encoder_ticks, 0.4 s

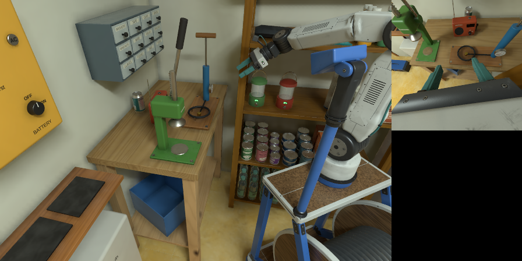R joints -13 -12 122 57 47 90, 674 212 1204, 35 71 -61, 92 -37 10, 70. Camera -244 787 1617, 77 -28 -58, -36 -93 -3
1899,1914,3435,2696,2583,3070,70

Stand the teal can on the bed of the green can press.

1786,2057,3313,2578,2467,3218,12
